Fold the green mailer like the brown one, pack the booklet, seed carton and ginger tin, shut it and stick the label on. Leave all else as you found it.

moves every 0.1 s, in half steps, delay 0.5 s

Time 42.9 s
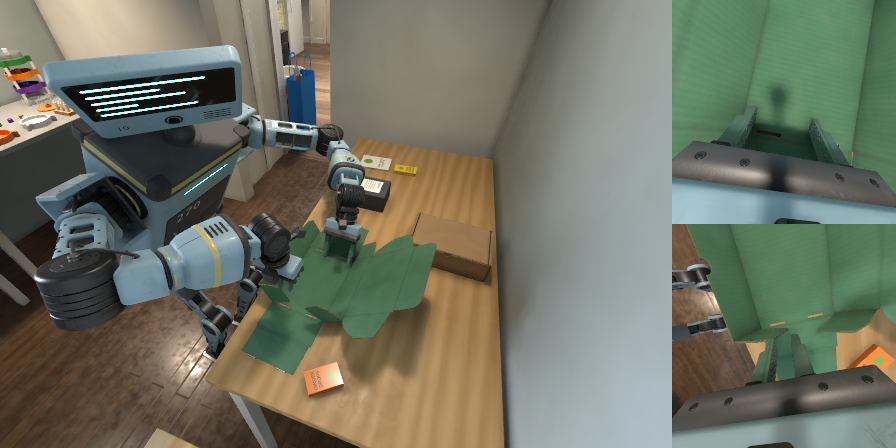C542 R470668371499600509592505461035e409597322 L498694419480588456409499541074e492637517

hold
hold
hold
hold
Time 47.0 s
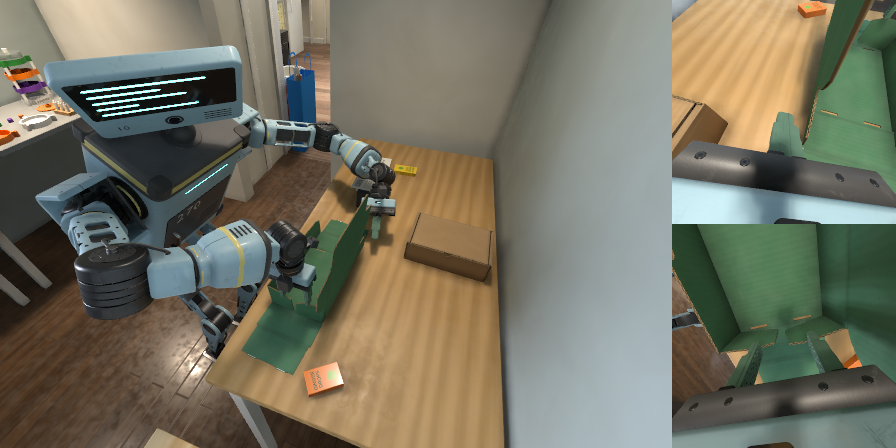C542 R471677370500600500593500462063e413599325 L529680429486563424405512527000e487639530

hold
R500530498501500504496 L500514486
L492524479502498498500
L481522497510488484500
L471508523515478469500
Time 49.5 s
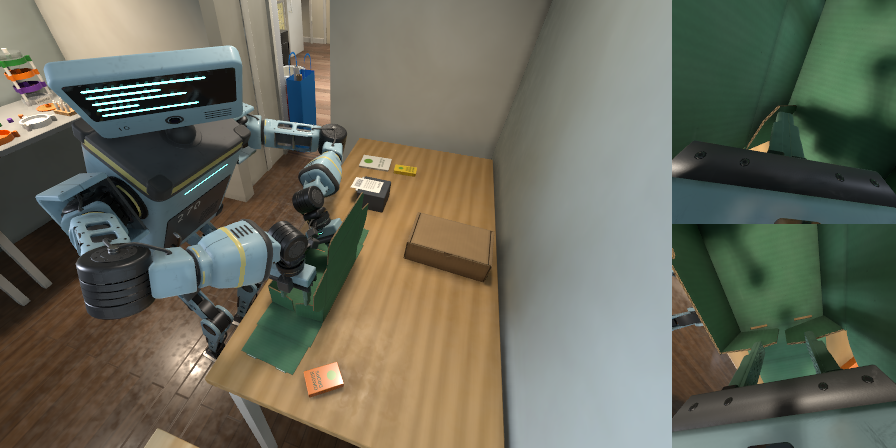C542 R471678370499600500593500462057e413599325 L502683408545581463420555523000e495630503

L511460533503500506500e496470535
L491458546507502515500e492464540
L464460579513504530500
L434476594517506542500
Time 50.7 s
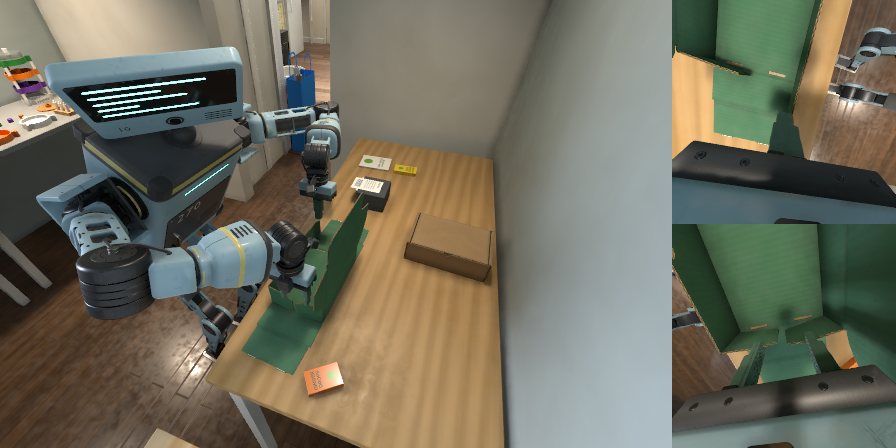C542 R471678370499600500593500462057e413600325 L478675450490599489409496541000e489621533

hold
hold
hold
L504498499
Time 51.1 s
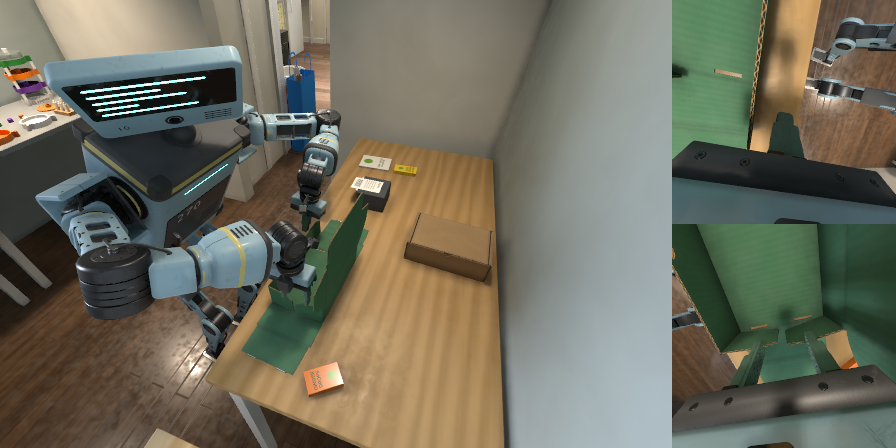C542 R471678370499600500593500462057e413599325 L470689449483598493410488542000e490628529

hold
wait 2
L531502501
L559500500
L570500493497498496500
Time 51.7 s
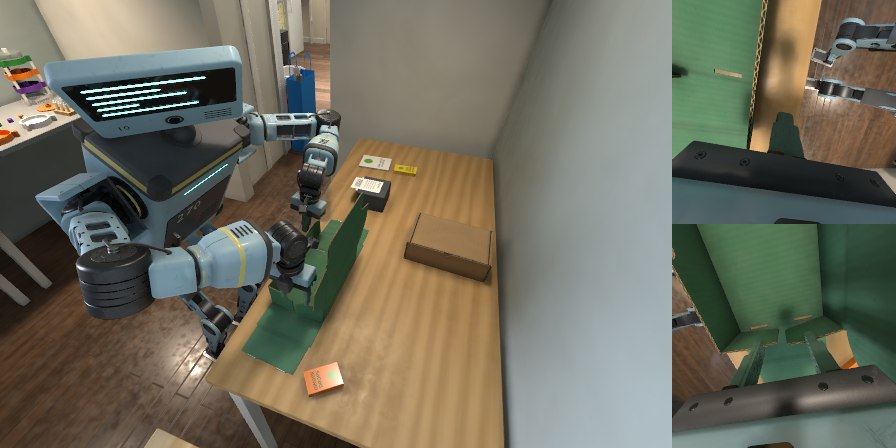C542 R471678370499600500593500462057e413599325 L470688449483598492410488542000e490628529

L565500479497498492500
L559500464496498490500
R498526498502498502500 L550500449496498490500e516494459
R498526498 L537502439496500490500
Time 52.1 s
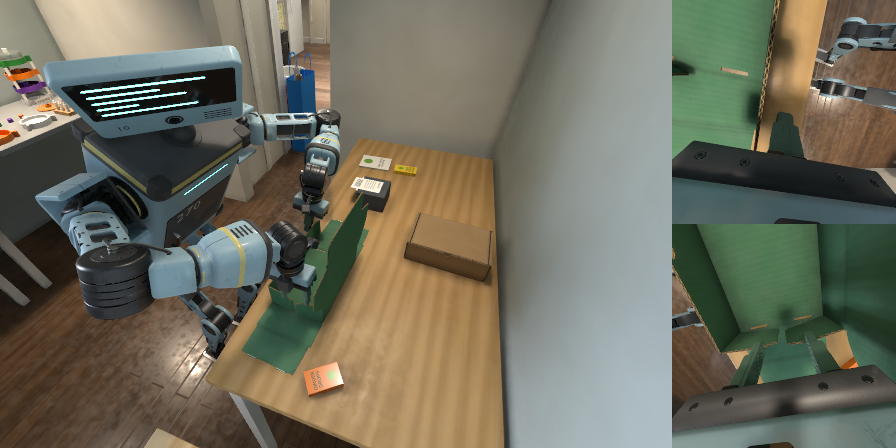C542 R471678370499600500593500462057e413599325 L478688449483598492410488542000e489627530

L521504434497500492500
L503506435
L489508435
L472508440501500504500
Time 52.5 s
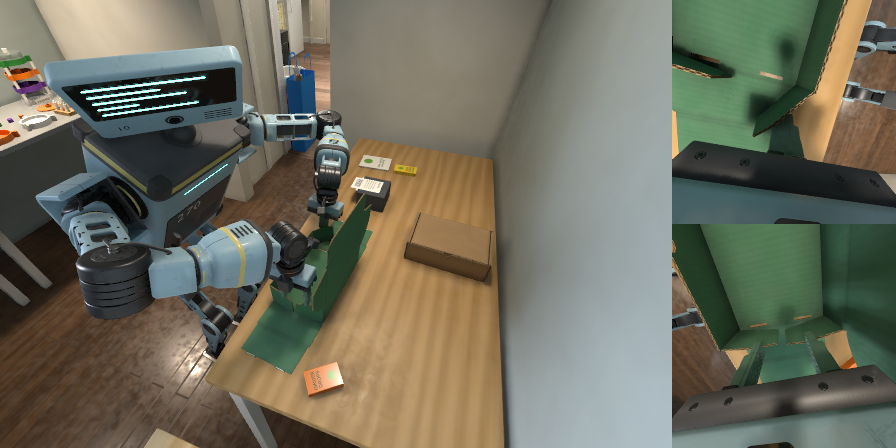C542 R471678370500600500593500462057e413600325 L489688441490599489409495541000e491627525

L461506448503500506500
L449504462503500506500
L445502475501500506500
L464502488
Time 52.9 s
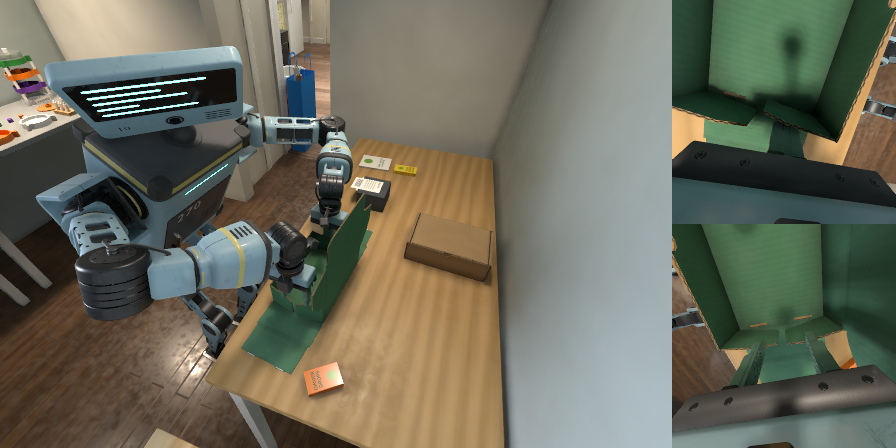C542 R471678370500600500593500462057e413600325 L488689427492599488409498541000e494628512

L491502495500502502500e501492494
L530496507500500498500e500488514
L556486519499500496500e500486526
L561472537497500494500
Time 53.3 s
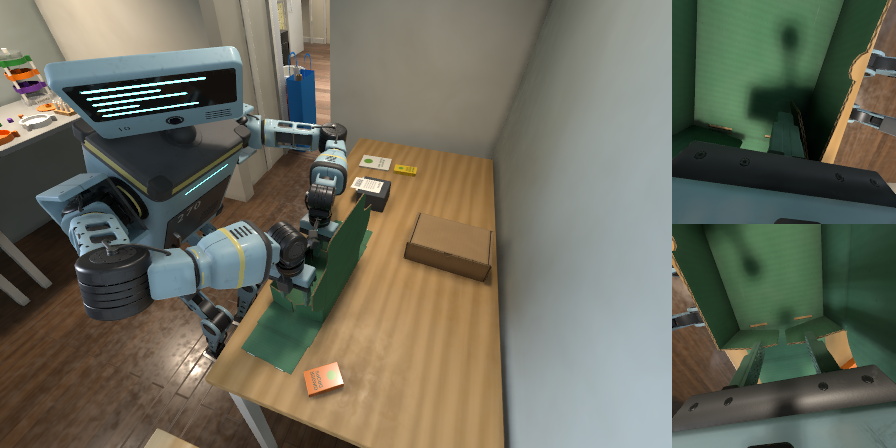C542 R471678370500600500593500462057e413600325 L477689420488599490409493541000e495630502

L550458546497498494500
L533438539497498494500
L519430529499504496500
L521456539503530493500
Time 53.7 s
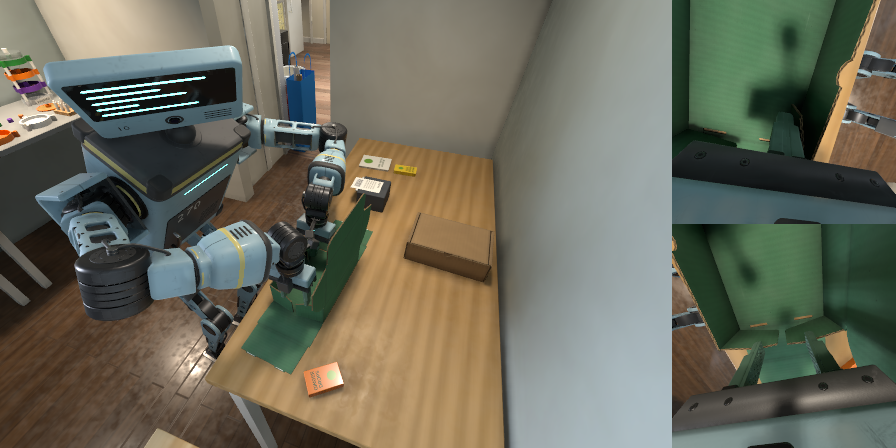C542 R471678370500600500593500463057e413600325 L482688422490599489409495541000e495628504

L531490556505556491500
L537512563505566491500
L537518563504568489500e486498549
L534522561507570491500e487496543
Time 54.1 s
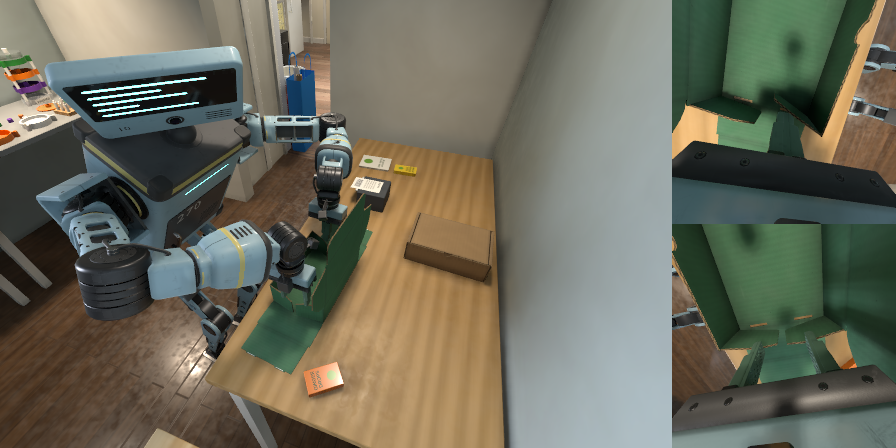C542 R471678370500600500593500463057e413600325 L490674431494599488410500544000e494622514

L534524561507570491500
L534526559507570493500
L534526557509570494500
L533532555509570494500
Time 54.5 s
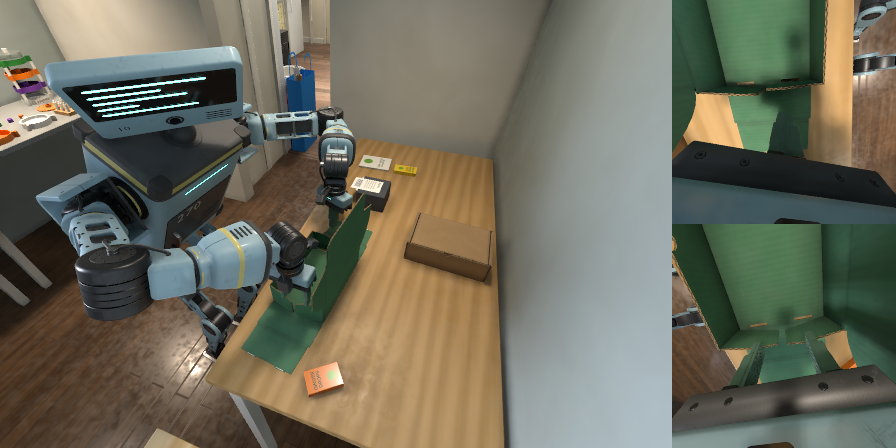C542 R471678370500600500593500463057e413600325 L498676445497600493442504581000e492621524

L531540554508570497500
L531546554510570496500e486508527
L528546548510566496500e489504520
L519538527506542499500
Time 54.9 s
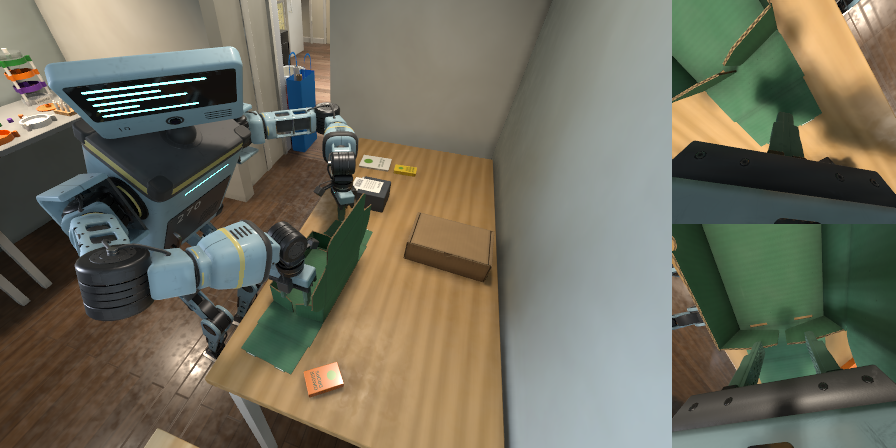C542 R471678370500600500593500463057e413600325 L504681458499600499490501600000e489622532

L508530509
L504526497
L502524498
L502516498
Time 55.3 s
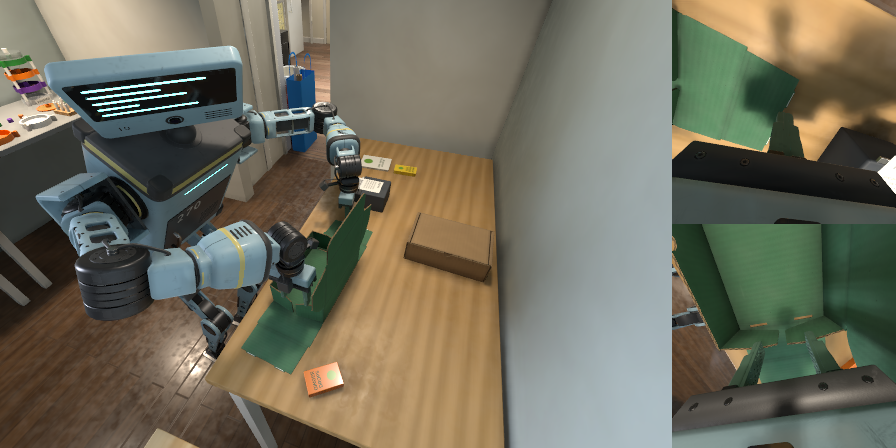C542 R471678370500600500593500463057e413600325 L510689467502600504534496594000e486624538

hold
hold
L508504485498504500500
L512504472496506503500
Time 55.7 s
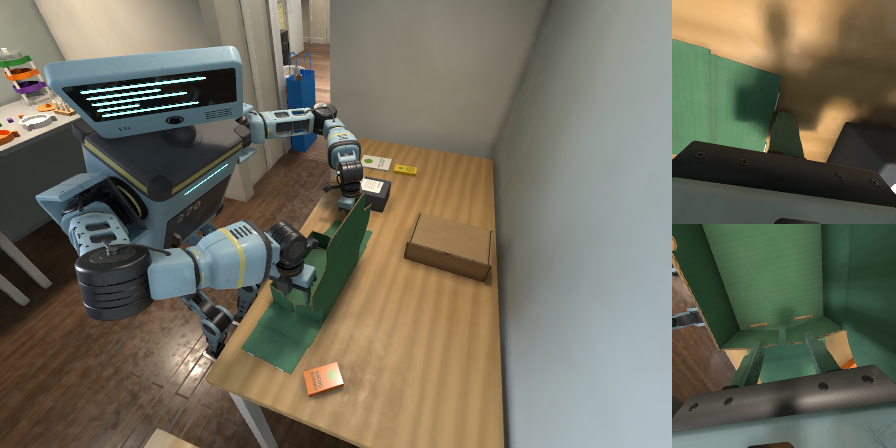C542 R471678370500600500593500463057e413600325 L510695469502600505540495591000e486626538

L510504474496504503500
L506502487494502501500
L504494489
L502486489494500501500
L500476488
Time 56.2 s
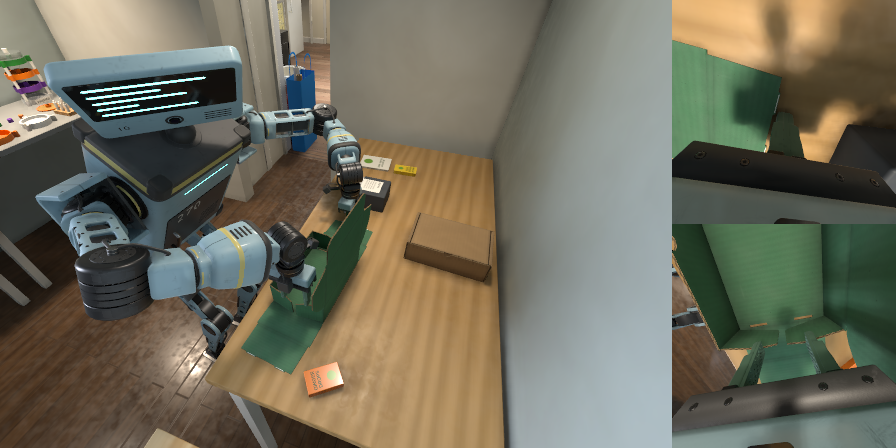C542 R471678370500600500593500463057e413600325 L511695466501600504543496590000e487626536

L498470486
L497462482
L494456479
L491448469
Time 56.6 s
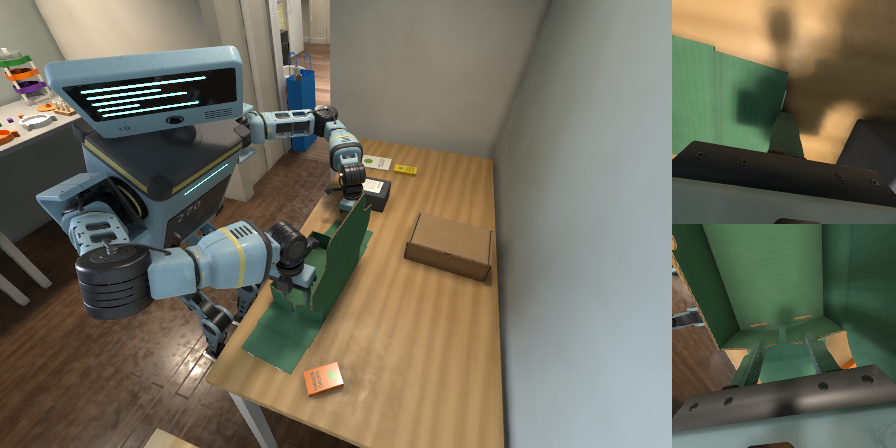C542 R471678370500600500593500462057e413600325 L512694466500600502543498590000e487626537

L485446460496500501500
L481450448492500503500
L482462452485500507500e506484487
L501488494474500512500
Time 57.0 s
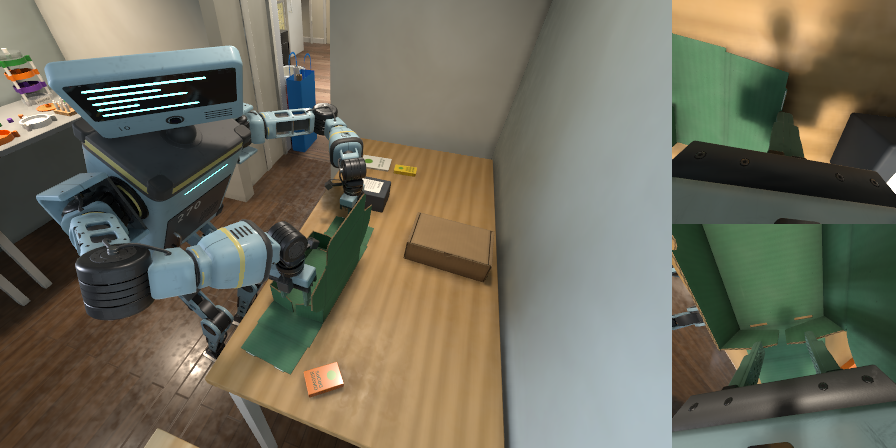C542 R471678370500600500593500462057e413600325 L511686464500600501543499590000e487623536

L524518545464500516500
L533546567468500515500
L530562556477500510500
L516568526483500507500
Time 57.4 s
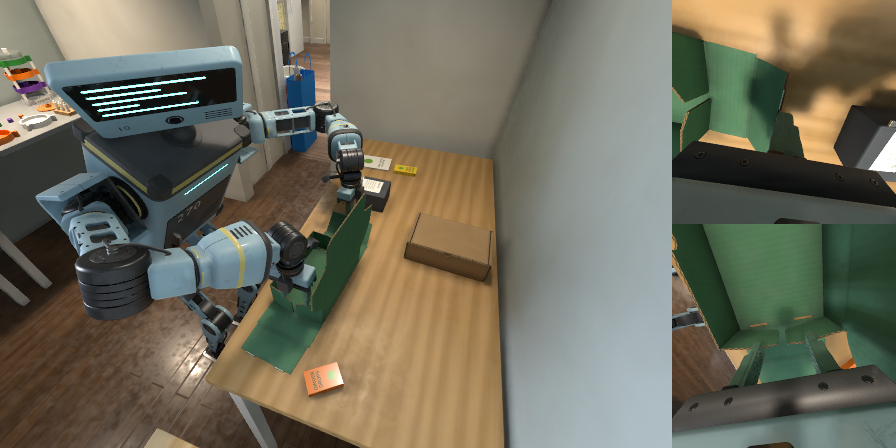C542 R471678370500600500593500462057e413600325 L508677457499600498543502590000e489620532

L502562500483500507500
L490536477472500513500
L486506464461500519500
L485482460461500519500
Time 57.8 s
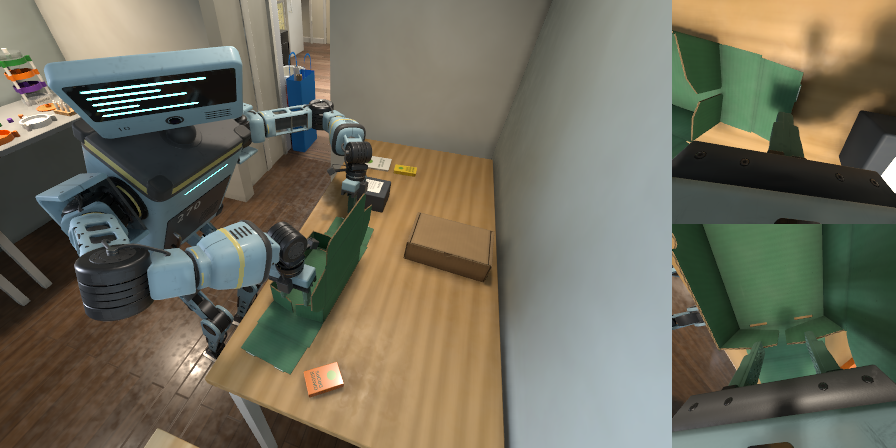C542 R471678370500600500593500463057e413600325 L512682465489597477542526587000e481625546

L481474448466500516500
L479476449481500509500e505500493
L480482455
L484504462
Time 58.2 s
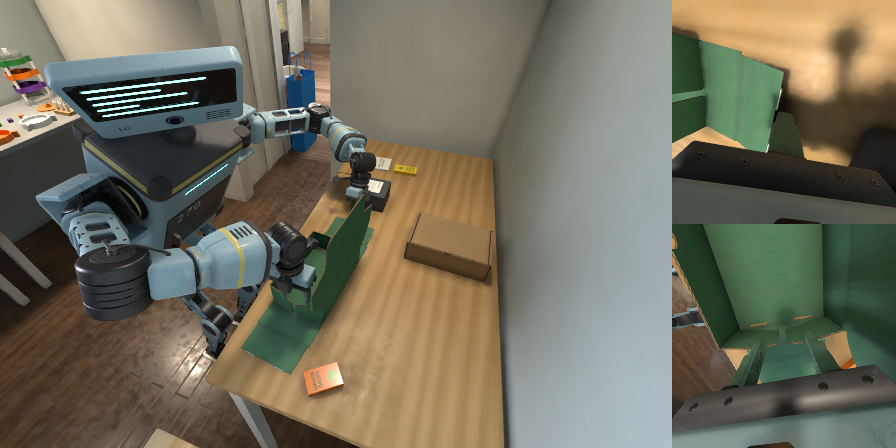C542 R471678370500600500593500463057e413600325 L511692464479587456537548579000e478630550

L489530469
L490540473
L488546478
L489538480
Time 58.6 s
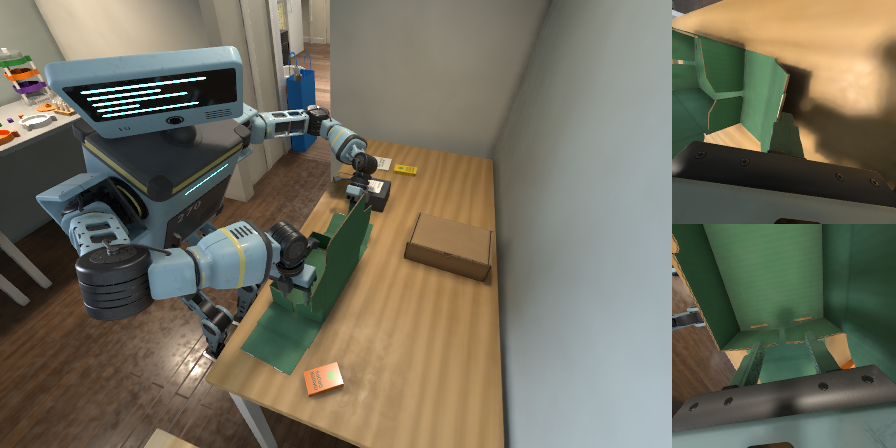C542 R471678370500600500593500463057e413600325 L507687455473578443533563570000e479631548

L495512483
L491490481
L488474476
L487462470
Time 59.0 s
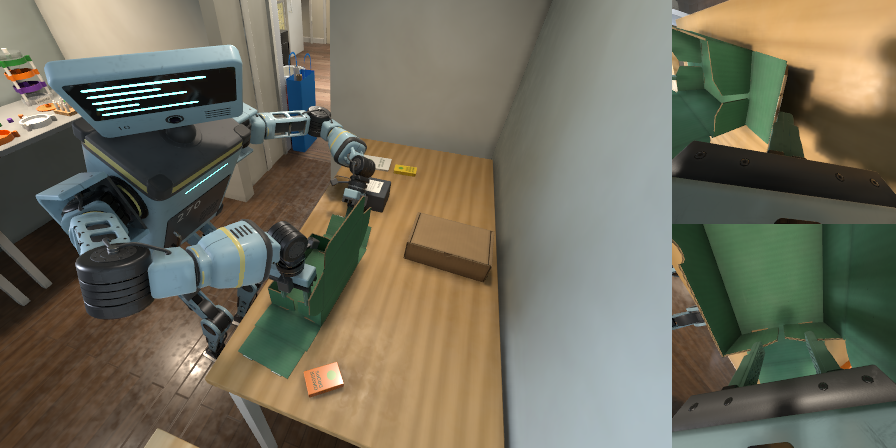C542 R471678370500600500593500462060e413600325 L505691451473577443533563570000e480633546

L487458470502500500520
L489462471
L490472475500500500540e509486490
L490482475
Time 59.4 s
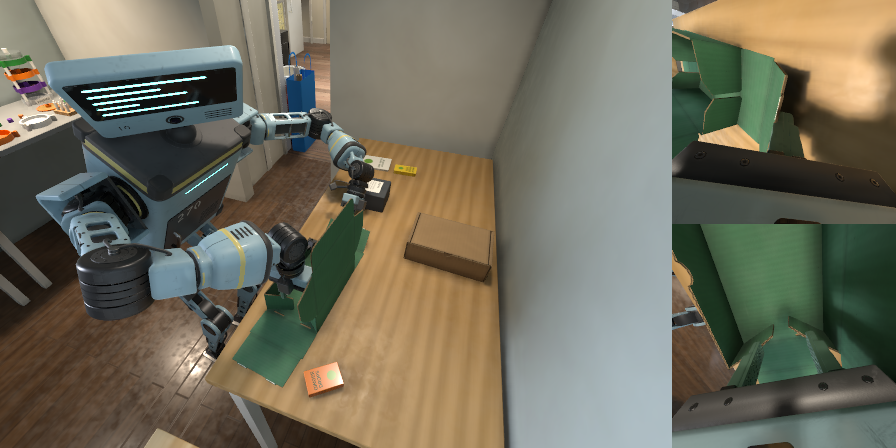C542 R471678369500600499593500462060e413600325 L504689449473577442533564570000e481633545

L490488473500500500527
L489490467504500499500
L486490462508500497500
L482492452515500493496
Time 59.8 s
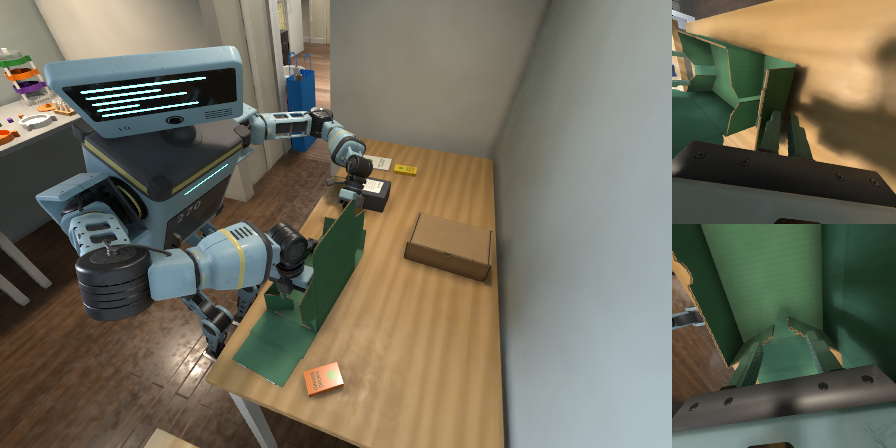C542 R471678369500600499593500462061e413600325 L501681443473578443533563570033e483630543

L479494449523500490492
L480502451528500487500
L483508460530500487500e529470428
L492508477521500490500
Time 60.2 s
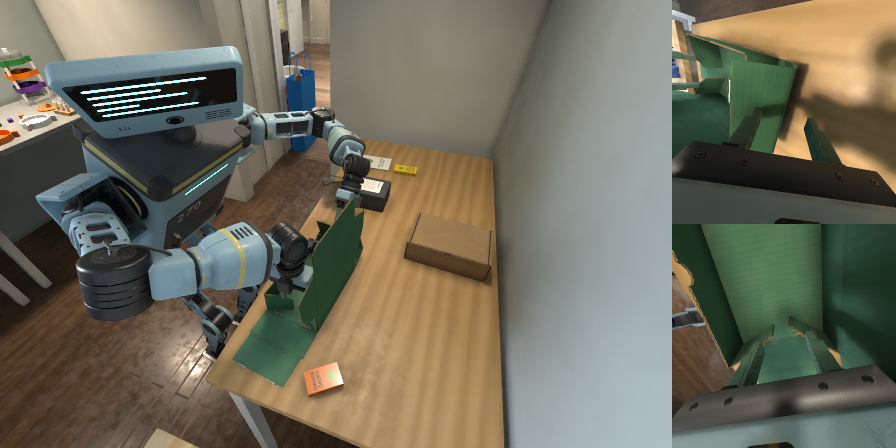C542 R471678369500600500593500462059e413600325 L498678436474579445534561572060e485629539

L499504492
hold
hold
hold
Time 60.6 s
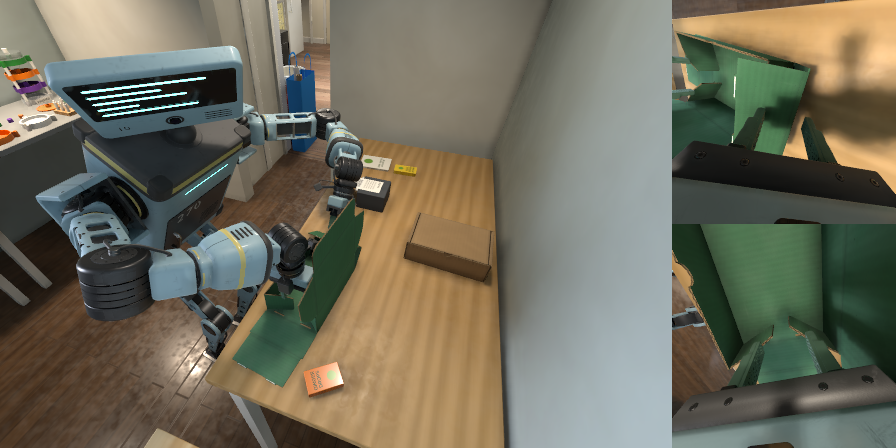C542 R471678369500600500593500462059e413600325 L494677428480589459539546580052e492624524

R493520493
R487520484
R484520476
R483522472 L499502494
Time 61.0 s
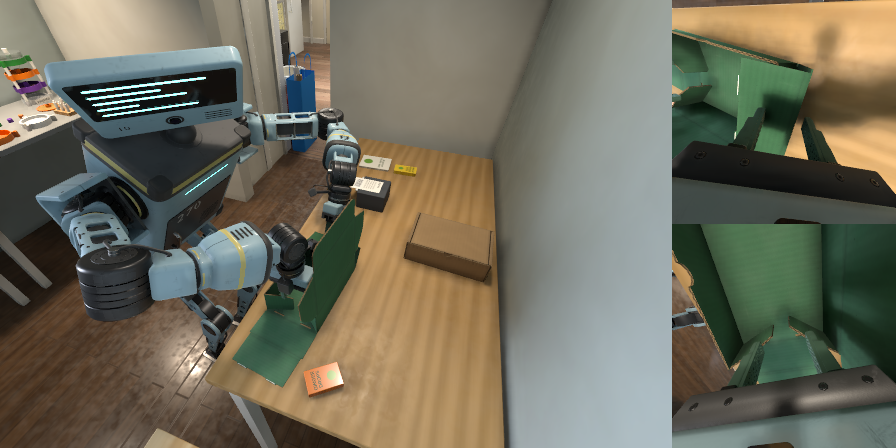C542 R471678369500600500593500462059e413600325 L493678426483592464540539583052e492623522

R483524470 L494500479500500500500
R483526472 L488500465498502502500
R487526480 L485502458500502500500
L486506462
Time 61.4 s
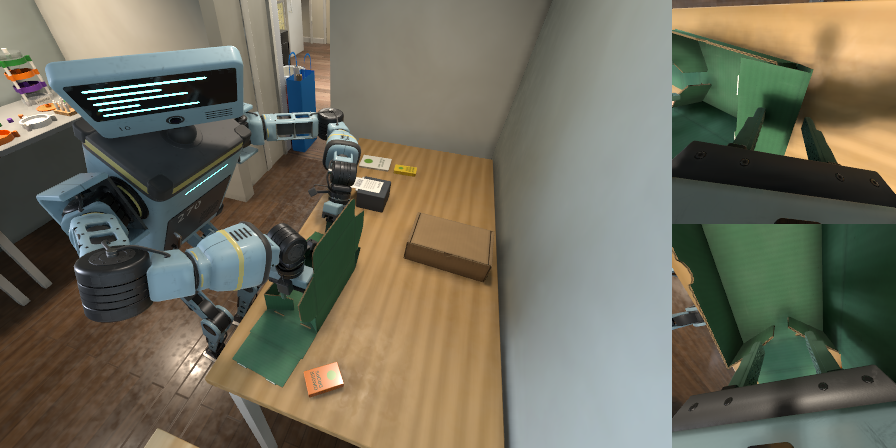C542 R471678368500600501593500463058e411600323 L494678426483592464540540583052e492623522

R495526495 L492506475502500500500
hold
hold
hold
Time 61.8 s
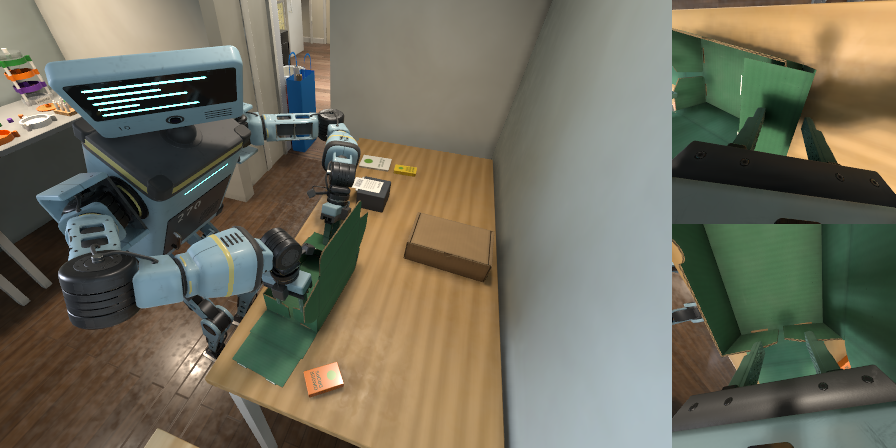C542 R468678364500600501593500463058e408600320 L491677421482592464540540582052e494623517

L499512492517500491500
R497524496 L497520484532500485496
R497520496 L497526484536500484500
R497516496 L501530496534500484492
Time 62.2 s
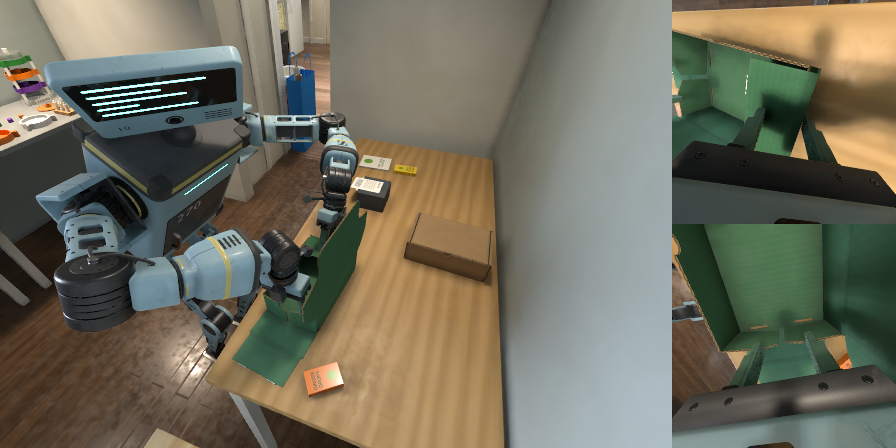C542 R468678363500600500593500463057e408600320 L490678418482592465540540582052e494624514

L502542500530500485500
R500514498 L502552500524500488497e498500450
L502556502515500493500e498510466
L502552502504500499494
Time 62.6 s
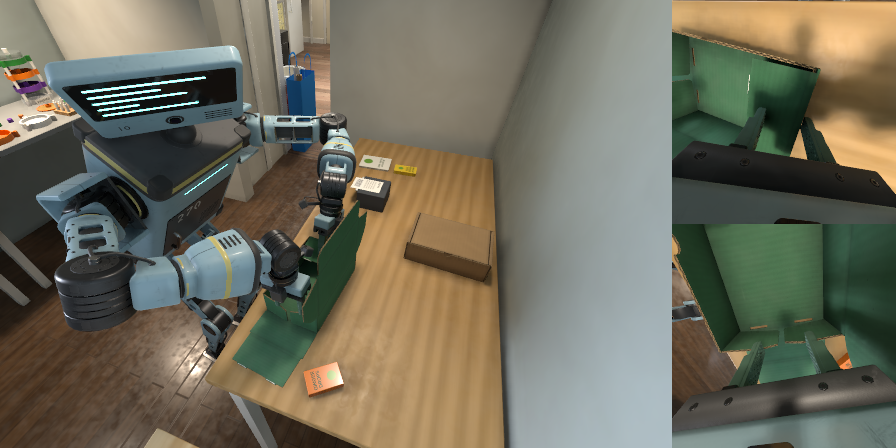C542 R468678363500600500593500463058e408600320 L490681417492599485543517589045e496620503

L503536508
L506518509498500500465
L506504511
L506500511
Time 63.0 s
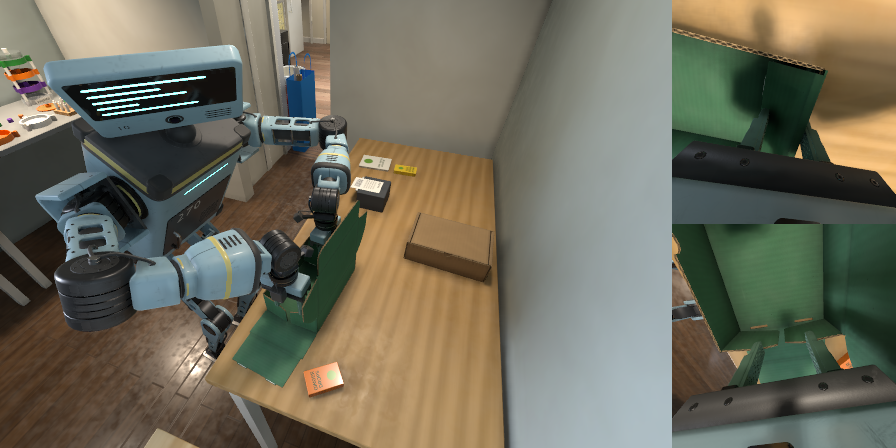C542 R468678363499600500593501463058e408600321 L490689417500600500544500590041e495619493

R498516498 L503500504
L502498502
hold
L502498502
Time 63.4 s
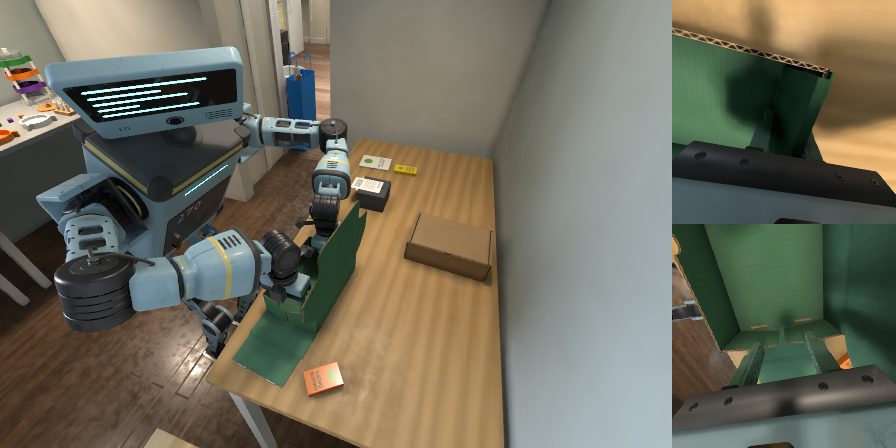C542 R468678363500600500593500463058e408600320 L491692419500600500544500590016e496621495

L502504502
L502512502
L502518502
L502524502
L503532504
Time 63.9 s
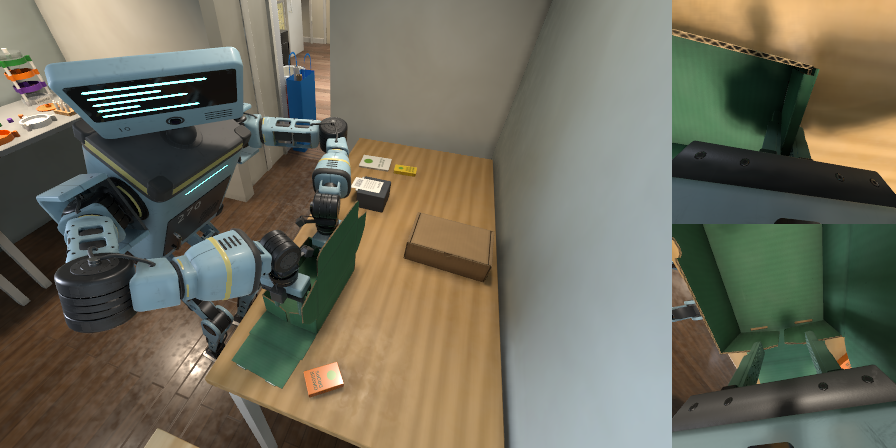C542 R468678363500600500593501463058e408600320 L491692420500600500544500590009e496621495

L505538503
L505546503
L503550504
L503548504
hold
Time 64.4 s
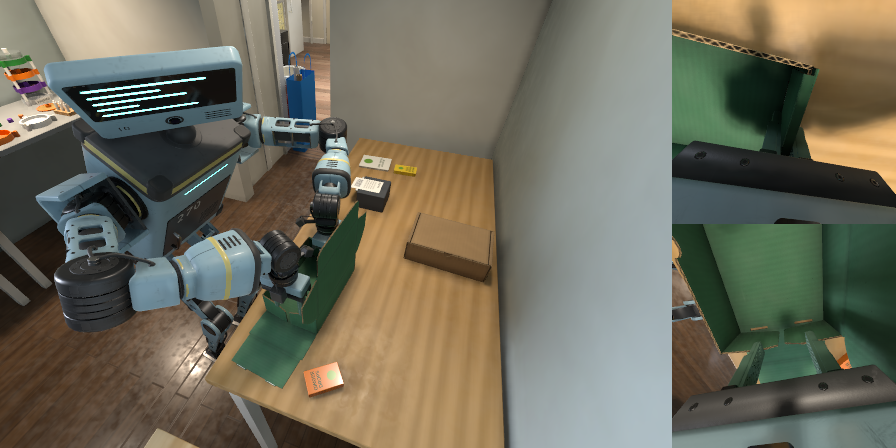C542 R468678363500600500593500463058e408600320 L491692420500600500544500590009e496621495

hold
R504516513 L502532502
R510510523 L502522502500500502500
R504482513e506484509 L504514499
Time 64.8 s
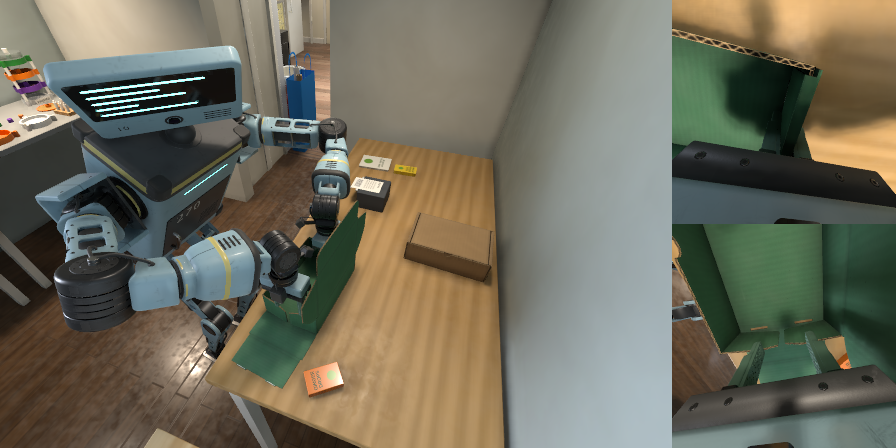C542 R468678363500600500593500463058e408600320 L491694420502600499544500590010e496622495

R495452493502496500460e483474495 L504506497500500500500
R482452464509476492460e445486464 L504504497
R466478443516452489460e417514441
R460494430520440485460e402530435
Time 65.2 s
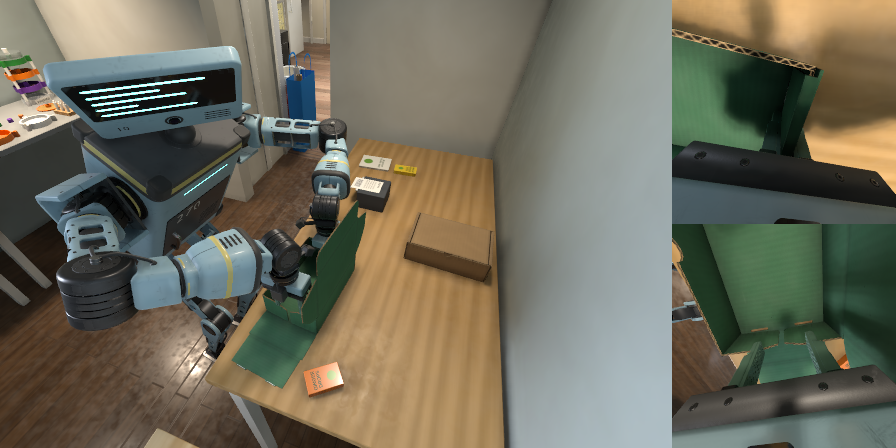C542 R469678365499600500593501463059e410600322 L491694420502600499544500590009e496622495

R460498430521438480472e404536445
R461502434519438479500
R463504433516440475500
R462516427516440473500 L500504500494500503500
